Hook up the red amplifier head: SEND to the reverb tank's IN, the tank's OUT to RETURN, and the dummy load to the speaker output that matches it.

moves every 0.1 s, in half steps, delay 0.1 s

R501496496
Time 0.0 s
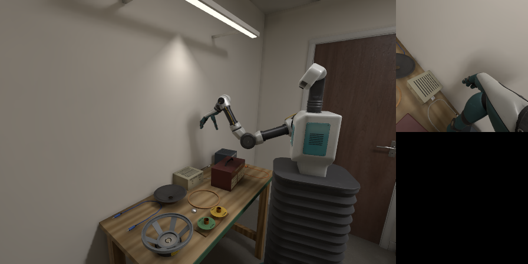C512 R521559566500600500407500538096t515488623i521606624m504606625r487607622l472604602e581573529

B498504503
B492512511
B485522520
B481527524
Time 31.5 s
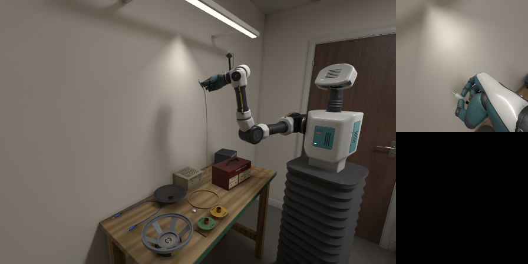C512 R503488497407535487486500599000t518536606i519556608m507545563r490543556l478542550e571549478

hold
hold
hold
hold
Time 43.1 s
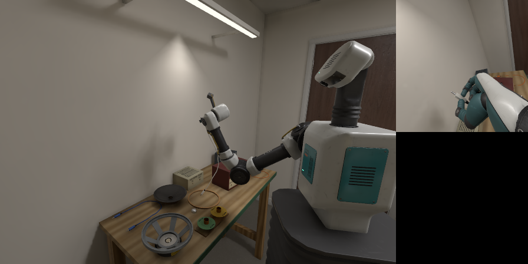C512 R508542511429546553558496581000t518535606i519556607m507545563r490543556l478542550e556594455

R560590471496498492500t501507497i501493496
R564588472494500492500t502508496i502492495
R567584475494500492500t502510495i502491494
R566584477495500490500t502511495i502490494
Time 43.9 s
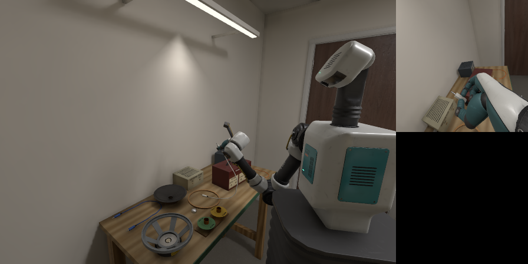C512 R534580502435559548556495582000t518536606i519556608m507545563r490543556l478542550e596618451

R559592494489500482500
R556594497488500479500
R552592500488500479500t501505498
R551594504486500479500
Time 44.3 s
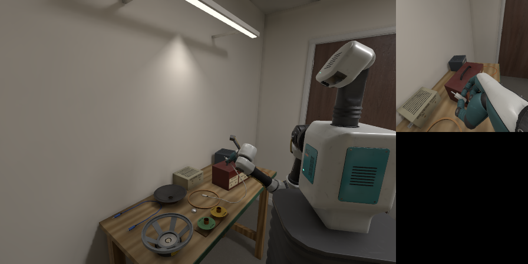C512 R546600501442569543555494583000t519535606i519556608m507545563r490543556l478542550e620619454

R551594506482502477500
R550596508481502475500t500507497i501494496
R547594511479504474500t501508496i502492495
R548594513477506474500t501506497i502493496
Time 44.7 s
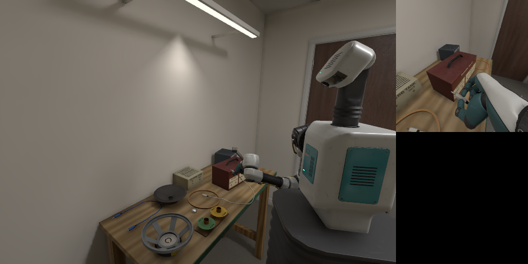C512 R557620502454582534555496584000t518535606i519556608m507545563r490543556l478542550e639612461

R549588516477508474500t501508497
R549582516477510474500t501509496i501491495
R546566513478510476500t501510496i501490494
R539550509481510479500t501511495i501489493
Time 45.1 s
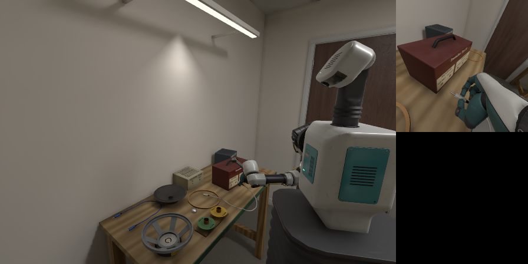C512 R569639505471593522559499581000t518536606i520556608m507545563r490543556l478542550e647603470

R532536506487510483500
R524526504490508486500t502509495i500490493
R518518502491506489500t501505497i498493495
R515512501494506492500t501504498i498494496
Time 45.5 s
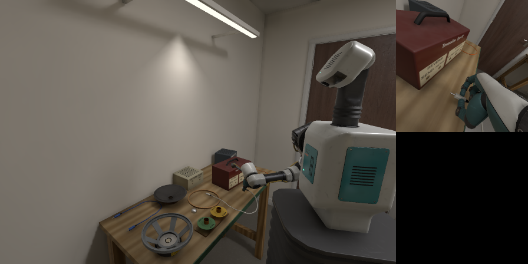C512 R577648507484598514564500577000t518536606i522556608m507545563r490543556l478542550e648598476

R509506499i499495496
R503500499499502497500i501495497
hold
hold
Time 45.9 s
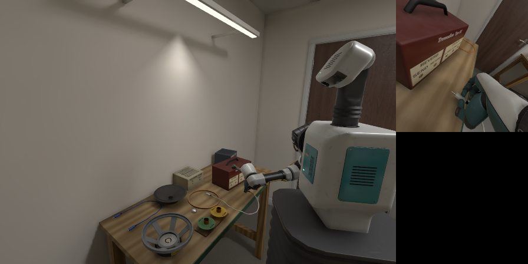C512 R579650507488599511566500575000t518535606i519556607m507545563r490543556l478542550e648597477

hold
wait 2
R494502498
R494502500
hold
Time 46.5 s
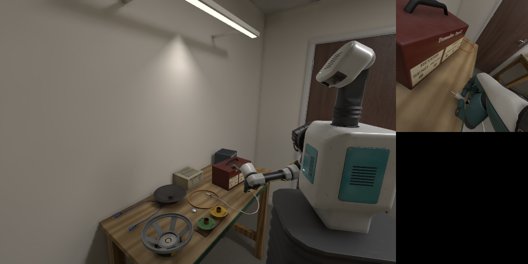C512 R579650507488599511566500575000t518535606i519556607m507545563r490543556l478542550e648597477

hold
hold
R483500513493496508500
R471500526484496516500
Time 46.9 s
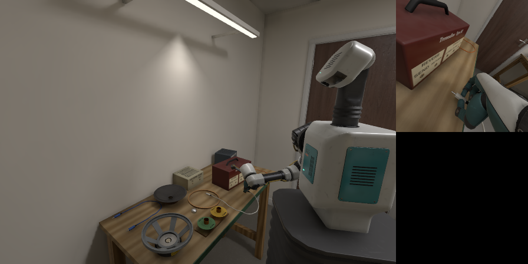C512 R579651507487599510566501575000t518535606i519556607m507545563r490543556l478542550e647597477

R468500527482496515500t501506498
R475500519486498512500t501507497i501493496
R477500513489498509500t501508496i502492495
R473498512491498508500t501510495i502491494
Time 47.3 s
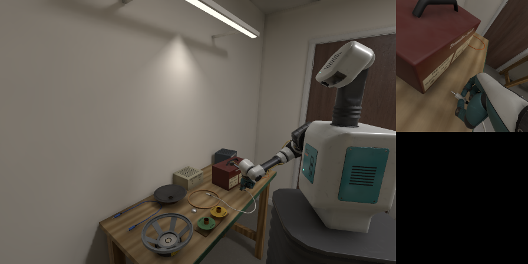C512 R573651513477597500563515576000t519536607i519556608m507545563r490543556l478542550e644574496

R469500517492500506500t501511495i502490494
R472498520496500505500t501509495i501491494
R475498519t501505498i501494497
R481500515i501495497
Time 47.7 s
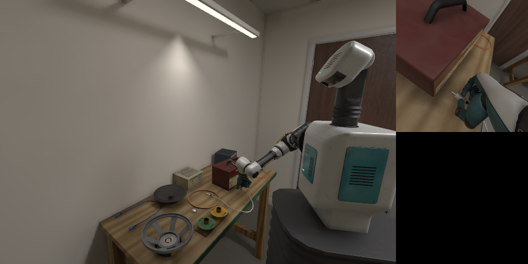C512 R568651516473596496562521575000t518536607i519556608m507545563r490543556l478542550e638566502

R484500510i501494496
R490498505501500498500i501495497
hold
hold
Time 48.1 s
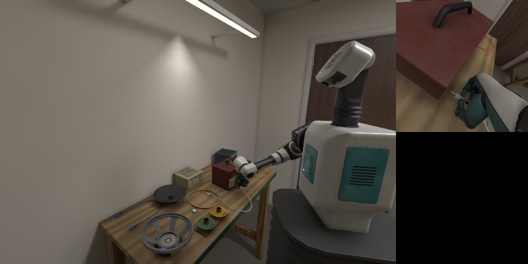C512 R565652519473596495562521575000t519536607i519556608m507545563r490543556l478542550e640577496

hold
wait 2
R500496500
hold
hold
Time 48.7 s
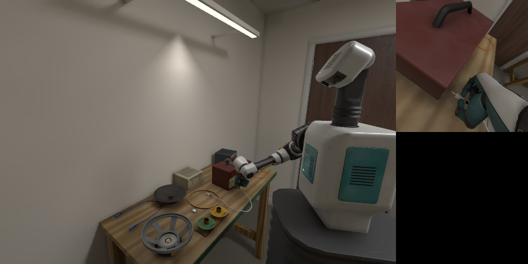C512 R565652519473596496562521575000t519536607i519556608m507545563r490543556l478542550e640578496

hold
R492496506491506489500
R486496510481510479500
R483496507483508482500
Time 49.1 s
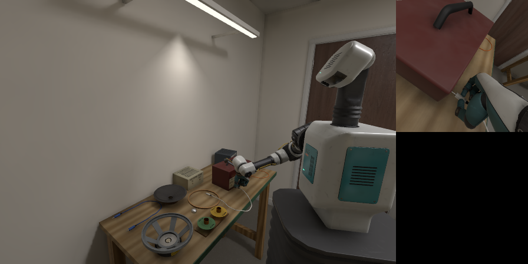C512 R565652520478597492565521573000t519536607i519556608m507545563r490543556l478542550e639579496

R489498503492502491500
R492498504
R494496504
R494496504
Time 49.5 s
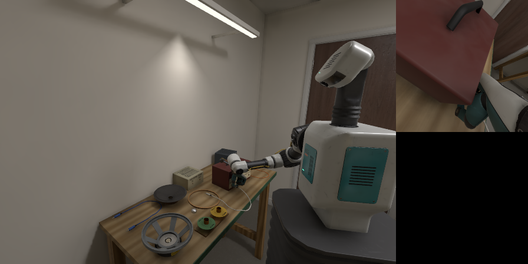C512 R563652521483598487568521570000t518536607i519556608m507545563r490543556l478542550e633588492

R492496504t500506497i501494496
Rt501508496i502492495
Rt502509496i502491495
Rt502510495i502490494
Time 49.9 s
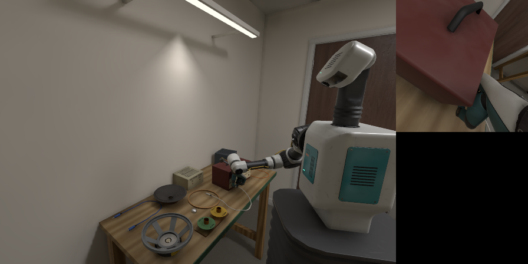C512 R563652521483598487568521570000t517536606i519557608m507545563r490543556l478542550e632589491

Rt503511494i502489493
Rt503512494i502488492
R494496500503500503500t502509495i501490493
R494496500510502509500t502507497i499491494
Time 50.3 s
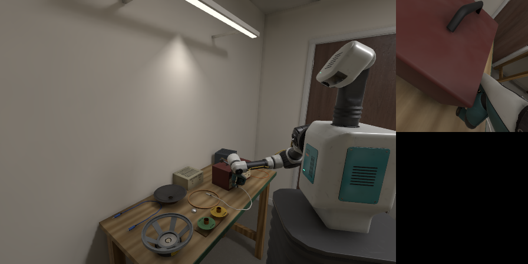C512 R563652521483598487568521570000t517537606i521557608m507545563r490543556l478542550e632589491

R496496501513504513500t503506497i500492495
R497498501514504515500i501493496
R496498501514504515500t503506498
R496498499514504515500t503505498i501494496
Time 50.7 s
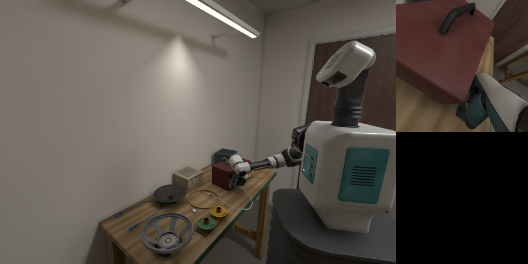C512 R563652522475597496568521570000t517536606i518557608m507545563r490543556l478542550e635587492

R496498499514504515500
R496498499516504516500
R496498499516504516500t502505498
R496498499514504515500
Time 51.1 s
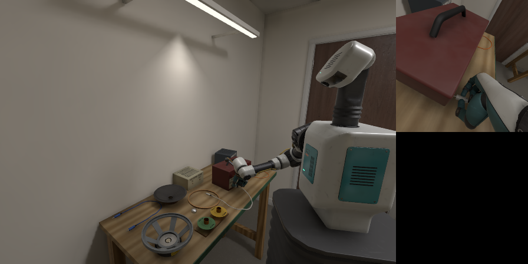C512 R562652522465594506568521570000t518536606i519556608m507545563r490543556l478542550e639586491

R496496499511504512500i501495497
R496496499506502508500
Rt502504498
Rt501505498
